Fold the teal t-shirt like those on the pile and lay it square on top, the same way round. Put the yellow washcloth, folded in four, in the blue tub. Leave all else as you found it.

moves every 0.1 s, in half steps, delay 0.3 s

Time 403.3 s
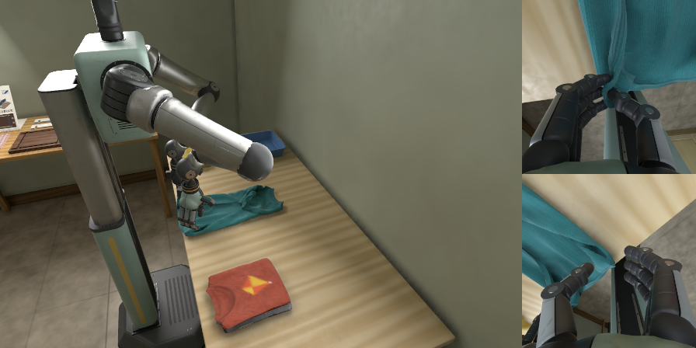C535 R437696457498600504459502409046t500467645i523531647m500531647r477531647e493602408 L415706503500600500507500400002t500506643i523494644m500487647r477494644e442614568

R497498497501524501500e498494491 L505522476500520500500
R496498498501520499500 L505524479500516500500
R497498500501514499500 L505520485499514499500
R497498500500510500500 L503514492499510499500
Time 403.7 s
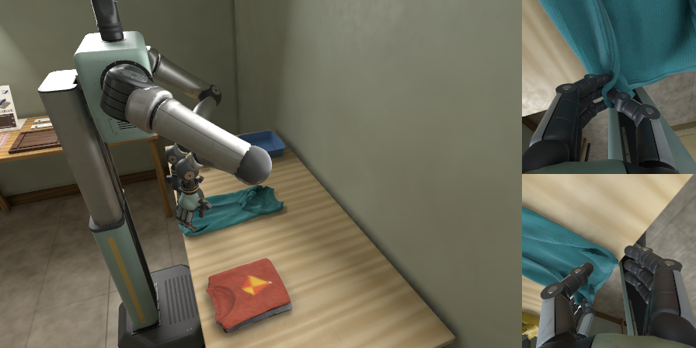C535 R437696456498600505442503418046t500467645i523531647m500531647r477531647e492602406 L417710497500600500491500400002t500506643i523494644m500487647r477494644e443616561

Lt500493497
R499498501500502500500 L497502500
hold
Lm500509497
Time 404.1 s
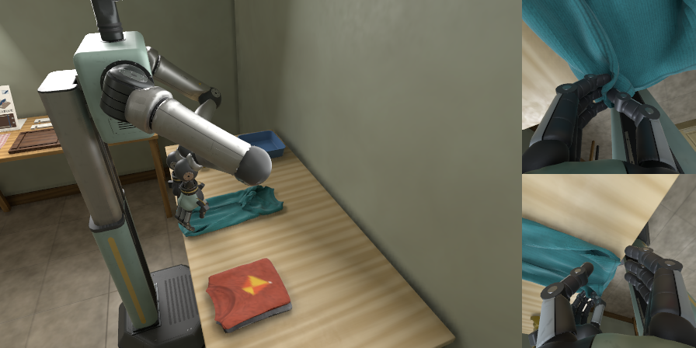C535 R436696456499600505436503423047t500467645i523531647m500531647r477531647e492602405 L418713494500600500484500401002t500506643i523494644m500487647r477494644e443617559

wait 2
R496498501 L497498503
hold
R497500503
L499500501
hold
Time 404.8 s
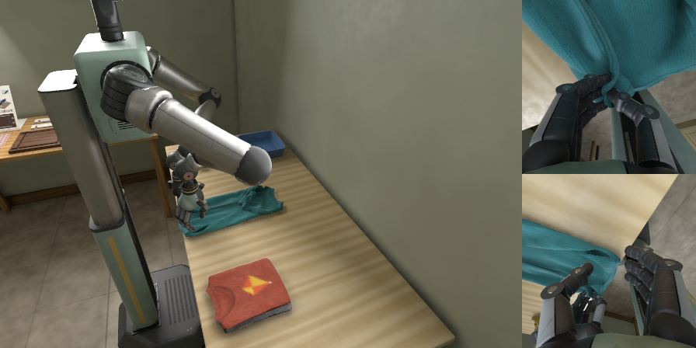C535 R436696456499600505436503423047t500467645i523531647m500531647r477531647e492602405 L417713494500600499484499401002t500506643i523494644m500486647r477494644e443617559

R497498500 Lr500501500
L497500500500498500500t500495497i500501500m500508497
L497502500500496500500t500495498m500508498r500500501
L499506499501494499500t500497499i500500501m500507498
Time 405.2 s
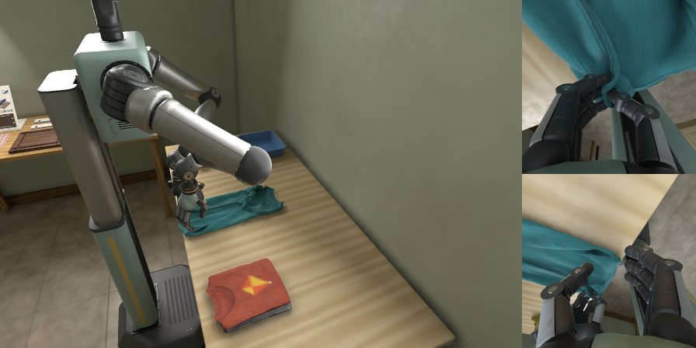C535 R436696456499600505436503423047t500467645i523531647m500531647r477531647e492602406 L417713494500600499484499401002t500506643i523494644m500486647r477494644e443617560

L499506499501492499500t500501500i500498501m500505499r500498501
L497506497500492500500t500507501i500494501m500501499r500495501
L497506497500494500500t500505502i500496501m500503499r500497501
L499508496500496500500t500509502i500494501m500499499r500495501
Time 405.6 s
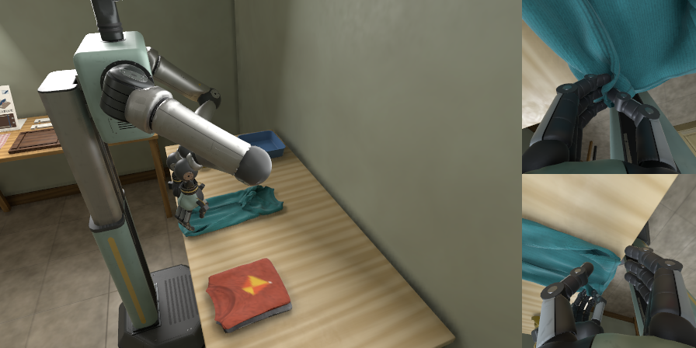C535 R436696456499600505436503423047t500467645i523531647m500531647r477531647e492602406 L418715494500600500488500401002t500507643i523493645m500487647r477493645e443618559

L499508493500496500500t500505501i500498501m500499500r500498500
L499506487t500506500i500495500m500496500r500495500
L498506483t500501500i500499500m500499500r500498500
L498504480t500504500i500496500m500497500r500496500
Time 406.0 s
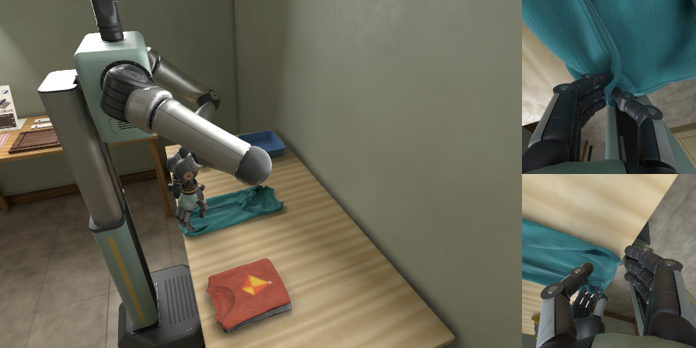C535 R436696456499600505436503423047t500467645i523531647m500531647r477531647e492602405 L418716493500600500492500400009t500514645i523488646m500487646r477488646e442619558

L497500479t500501500i500498500m500499500r500498500
L497500479t500504500i500495500m500496500r500495500
L498500483t500501500i500499500m500499500r500499500
L499496490t500504500i500496500m500496500r500496500
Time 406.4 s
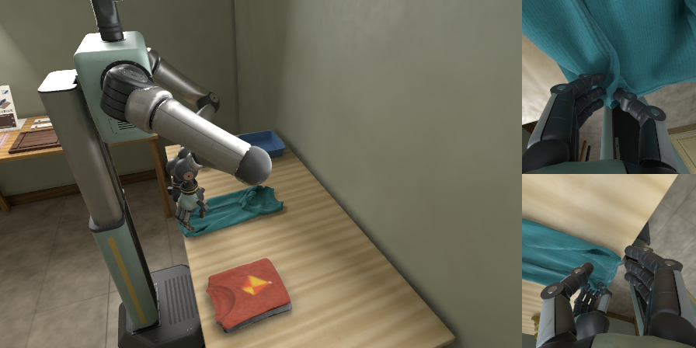C535 R436696456499600505436503423047t500467645i523531647m500531647r477531647e492602406 L418717489500600500492500400015t500517645i523484646m500484646r477485646e442621554

L499492496t500501500i500499500m500499500r500499500
L499486499t500505500i500496500m500496500r500496500
L499480499t500501500i500499500m500499500r500499500
L497476500t500504500i500496500m500496500r500496500
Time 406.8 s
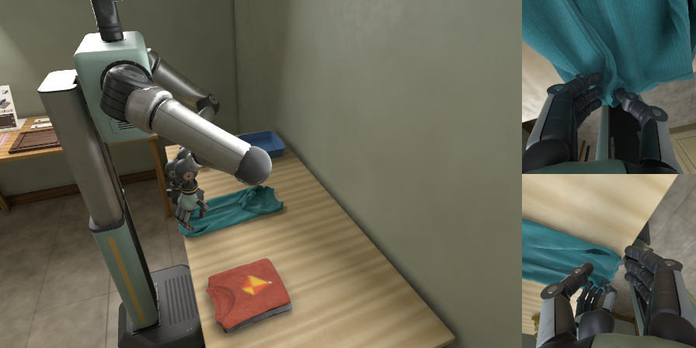C535 R436696456499600505436503423047t500467645i523531647m500531647r477531647e492602406 L418717486500600500492500400021t500520645i523481646m500481647r477481646e442621551

L499474501t500507500i500494500m500494500r500494500
L497480500t500509500i500492500m500491500r500491500
L497490500
Li500496500m500496500r500496500
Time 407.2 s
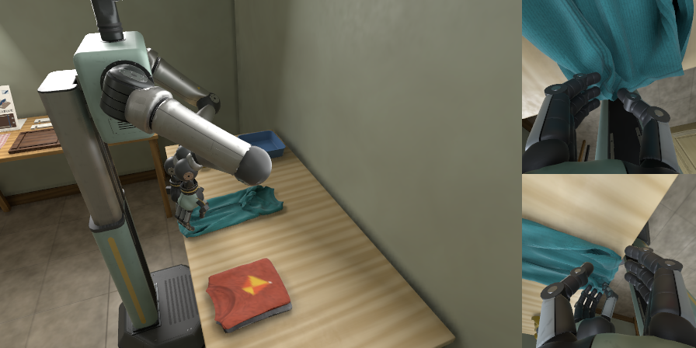C535 R436696456499600505436503423047t500467645i523531647m500531647r477531647e492602406 L418712486500600500492500400028t500524645i523477646m500478647r477478646e444619551

hold
hold
L498494504500494500500e510486499
L498488507500486500500t500501500i500499500r500499500e520474495
L498480510500476500500e520472501
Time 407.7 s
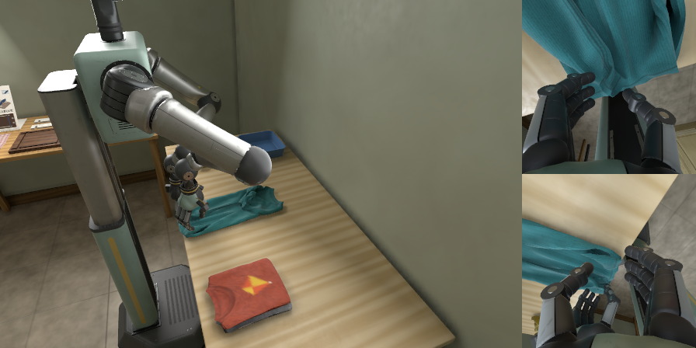C535 R436696456499600505436503423047t500467645i523531647m500531647r477531647e492602406 L418711486500600500492500400041t500530645i523471646m500471647r477471647e444619550

L497474514500468500500m500499500e521468502
L497470517500464500500e521466505
L495472518499462501500e524460502
L495474518499462501500e518466508
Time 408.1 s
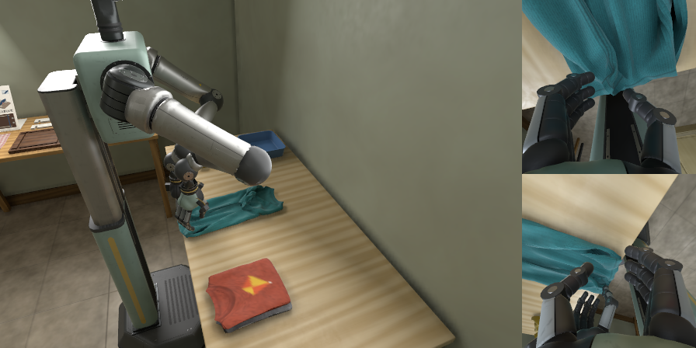C535 R437696456499600505436503423047t500467645i523531647m500531647r477531647e492602405 L418708487500600500506500400042t500531645i523471646m500471647r477471647e448613550

L497476517500462500500t500501500i500499500r500499500e508482512
L495480515500462500500m500499500e508480509
L495486515500462500500e513474505
L497488517499462501500e504482513
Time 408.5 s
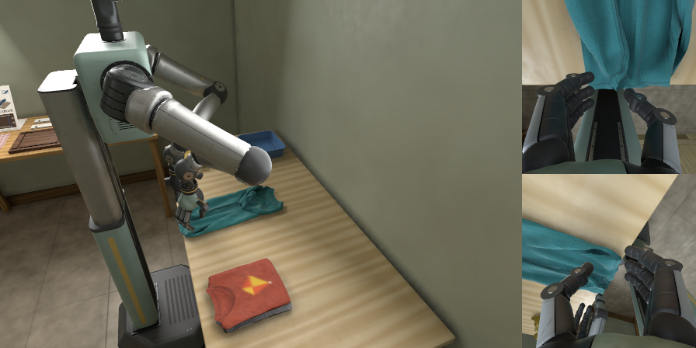C535 R436696456499600505436503423047t500467645i523531647m500531647r477531647e492602406 L418702491500600500534500406043t500531645i523470646m500470647r477470647e452607551

L495490518499462501500
L495490518499462501500
L495490518497462500500t500501500
L495492518497464500500
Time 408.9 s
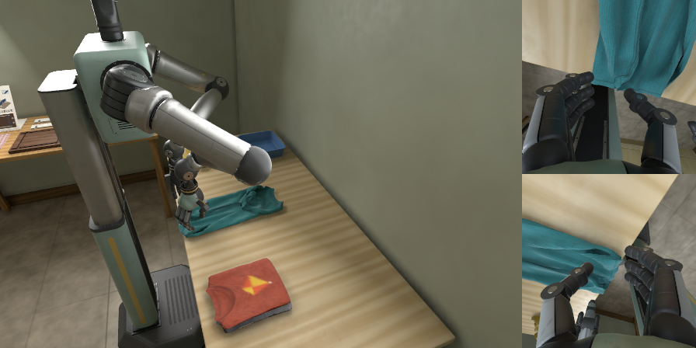C535 R436696456499600505436503423047t500467645i523531647m500531647r477531647e492602405 L417699494500600500559500419044t500532645i523470646m500470647r477470647e453603554

L494492517499462501500
L494492517500462500500
L494492517500464500500
L495494515497462500500
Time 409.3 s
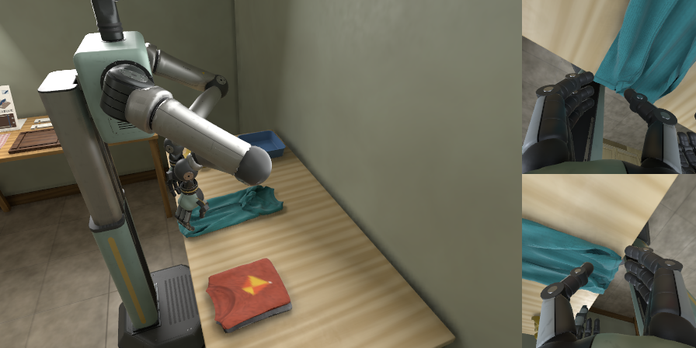C535 R436696456499600505436503423047t500467645i523531647m500531647r477531647e492602405 L417697498500600498579499439045t500532645i523470646m500470647r477470647e451604560

L494494517497462500500i500499500m500499500r500499500
L495494518499462501500
L495496518499462501500
L494496517497462500500
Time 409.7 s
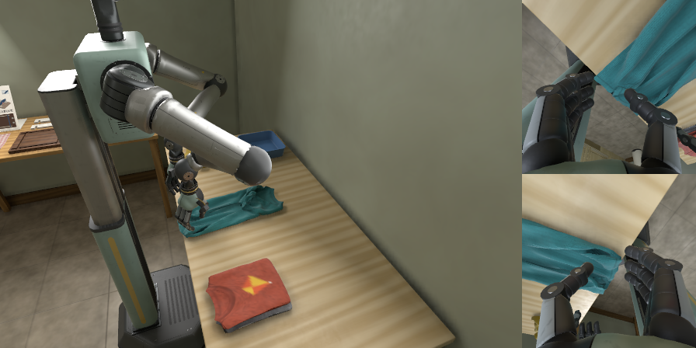C535 R436696456499600505436503423047t500467645i523531647m500531647r477531647e492602405 L416696501500600497593499464045t500533645i523470646m500470647r477470647e449604566

L494496517497462500500
L495496515500466500500
L494498514500468500500t500501500
L494498511499474501500e492496518
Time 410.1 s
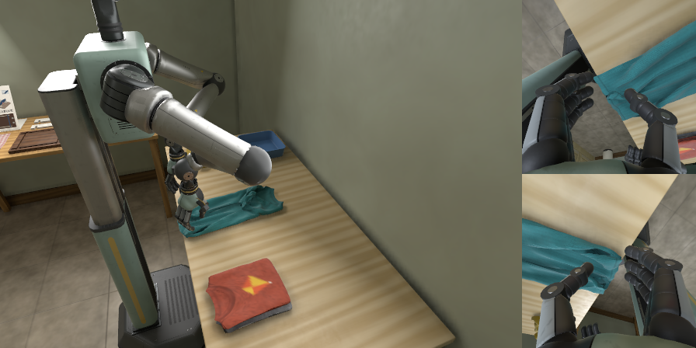C535 R436696456499600505436503423047t500467645i523531647m500531647r477531647e492602405 L415695505501600495600499492046t500533645i523469646m500469647r477469647e446605572

L495500510499482501500
L497500506500490500500
hold
hold
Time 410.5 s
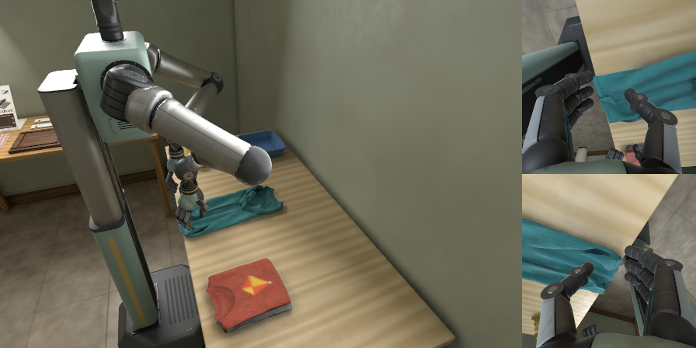C535 R436696456499600505436503423047t500467645i523531647m500531647r477531647e492602405 L414694508501600495599500514046t500533645i523469646m500469647r477469647e444605575

R487500507500506500500 L496504490499496499500
R475502515500514500500t500499500i500501500m500501500r500501500 L491510478499494499500i500499500m500499500r500499500
R465508524501524499500 L487516468500492497500e516512453
R459514527503530500500 L486522461499488496500t500501500e524506437
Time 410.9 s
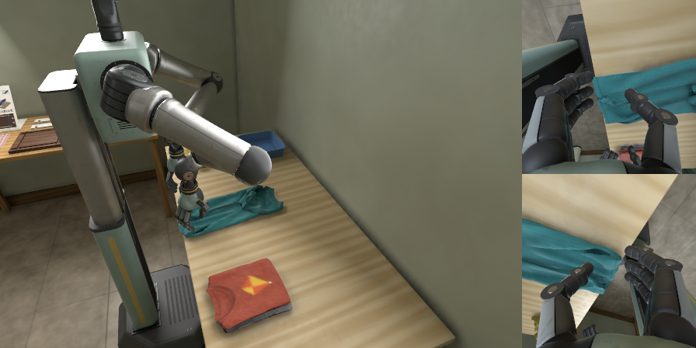C535 R436696456499600505435503424047t500467645i523531647m500531647r477531647e492603407 L414695508501600495598499517046t500533645i523469646m500469647r477469647e444606575

R459518524503532500500 L489528461499486496500i500499500m500499500r500499500
R464524520503532500500t500499500 L489532467500488497500
R471528519501532499500 L491532476500488497500t500501500
R475532515501532499500 L494532484499488496500
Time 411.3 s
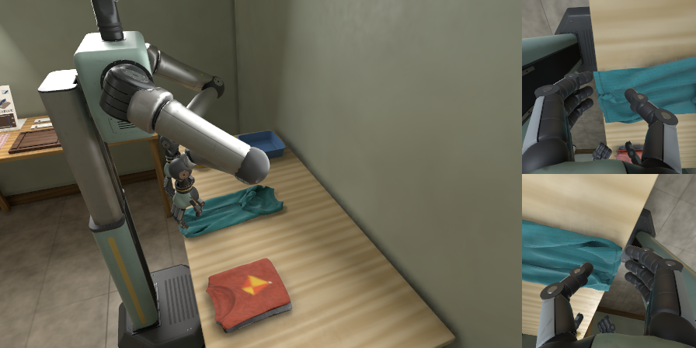C535 R429698461500600507422504437048t500467645i523532646m500532647r477532647e489611417 L412699501504600495597497525047t500533645i523468646m500468647r477468646e447609563

R484534509503530500500 L495536491499490496500
R491536505503524500500 L497538497
R496540501500514500500 L500536500e477522519
R497542500 L499534501e468526524
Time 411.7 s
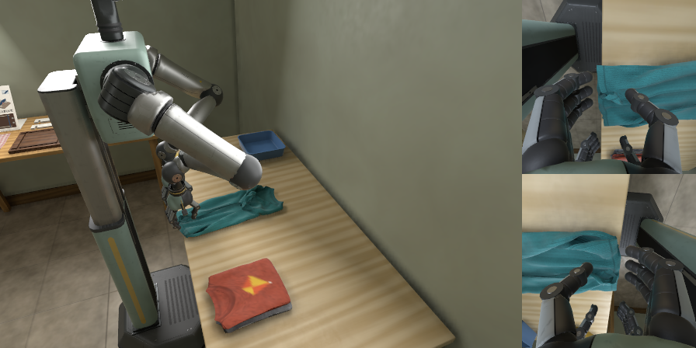C535 R423705465502600508410505458048t500466645i523532646m500532647r477532647e484619418 L411706496507600495594495533049t500534645i523468646m500468647r477468646e444616559

R496536501 L497528503e475520520
R499526501 L499520501e487508512
R499514501 L497510500
hold
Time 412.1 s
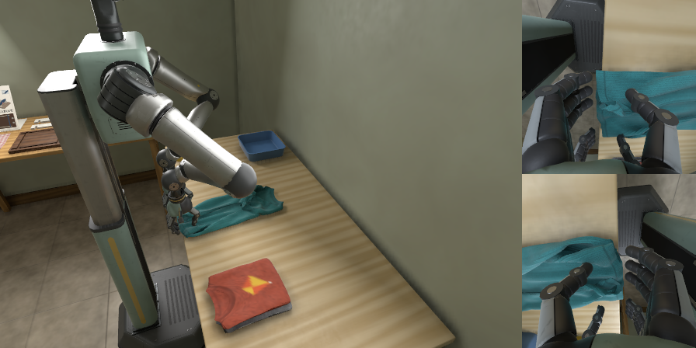C535 R423714465502600508406505466048t500466645i523532646m500532647r477532647e482621416 L411715496507600495594495535049t500534645i523468646m500468647r477468646e439621563

hold
hold
hold
R501502501500500503500 L500504500500498503500
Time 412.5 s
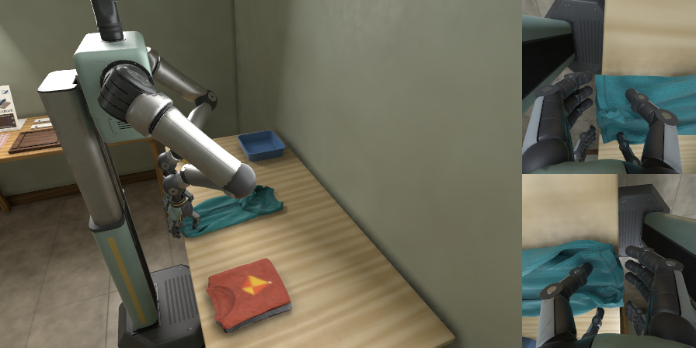C535 R423717465502600508406505466048t500466645i523532646m500532647r477532647e482621415 L411717496507600495594495535049t500534645i523468646m500468647r477468646e438621564

R507506502498500504500 L501508501
R507508502498500504500 L501510501500500506500
R506508500498500504500 L501510501500502506500
R503506500
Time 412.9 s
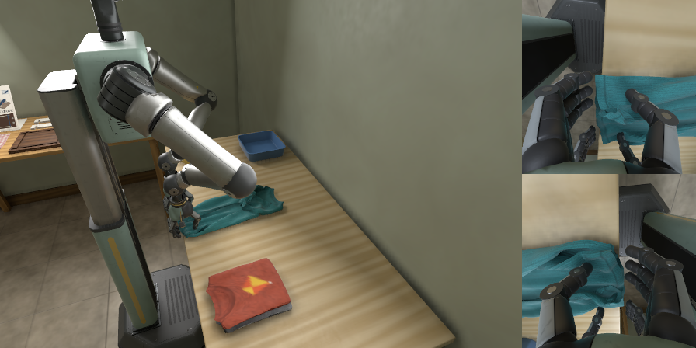C535 R424717465501600508406503466048t500466645i523532646m500532647r477532647e483620415 L411717496506600495593496535049t500534645i523468646m500468647r477468646e438621564

hold
hold
hold
R499500501 L497500500
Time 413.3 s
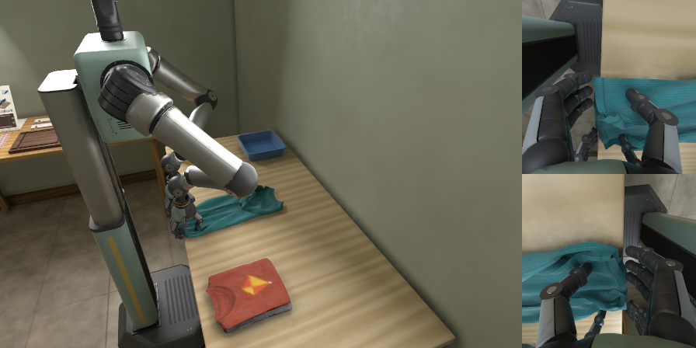C535 R425719465499600507406501466048t500466645i523532646m500532647r477532647e483619415 L412719496504600495594498535049t500534645i523468646m500468647r477468646e438621565

R499504501 L497504500
R499506501t500499500 L497508500
R497506500 L499508499
R497506500499500501500
hold
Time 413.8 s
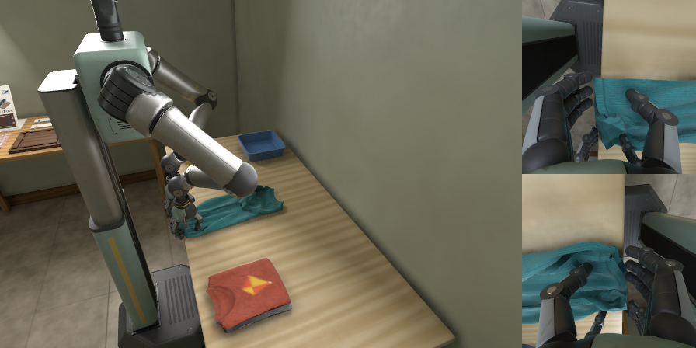C535 R425719465499600507406501466048t500466645i523532646m500532647r477532647e483620415 L411720496504600495594498534049t500534645i523468646m500468647r477468646e438621564

L499504501
hold
L499504501500500503500
Lt500500501
hold
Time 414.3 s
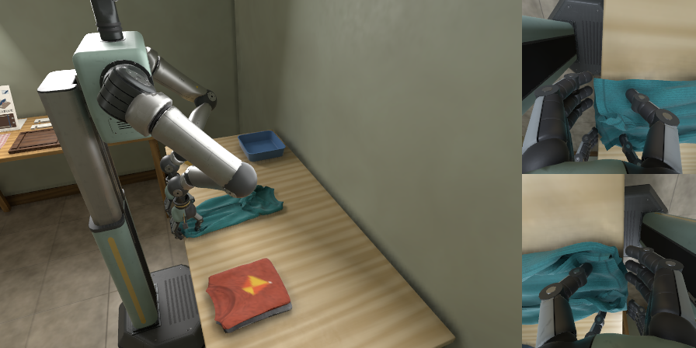C535 R425719465499600507406502466048t500466645i523532646m500532647r477532647e483620415 L411720496504600495594498535049t500535645i523468646m500468647r477468646e438621564

hold
Rt500501500i500498500m500498500r500498500 Lt500498500i500502500m500502500r500502500
R499502499t500503500 L500504500t500497500i500501500r500501500
Rt500509499i500496499m500495499r500495499 L500502500t500499500i500500501m500501500
Rt500514498i500493499m500493499r500493499 L499502501t500499500i500501500m500501500
R497504500t500513497m500493499r500493499 Lt500494499i500503499m500503499r500503499
Rt500511497i500494499m500494499r500494499 L499502501t500489498i500506499m500506499r500506499
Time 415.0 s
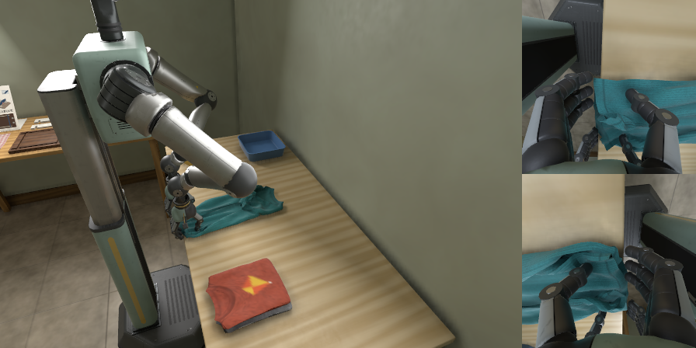C535 R425719465499600507406502466046t500467644i523531646m500531647r477531647e483620415 L412720496504600495594498535047t500534645i523469646m500469647r477469647e438621564

R497502500t500509498i500494499m500494499r500494499 Lt500487497i500507499m500507499r500507499
Rt500506500 L500502500t500488497i500506499m500506499r500507499
R500502500t500502501i500495500m500497500r500497500 L500502500t500490498i500506499m500506499r500506499
Rt500499502m500499501 L500502500i500505499m500505499r500506499
